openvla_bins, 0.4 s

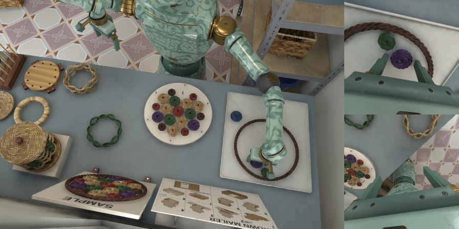R -280 -322 1083, 1 41 91, -75 -60 28, 110. L 384 212 1120, 1 40 92, -98 -20 10, 69. Base. Camera 1140, -1 -40 -92

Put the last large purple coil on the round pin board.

128 128 128 128 128 128 255 128 129 130 128 128 128 160 128 128 128
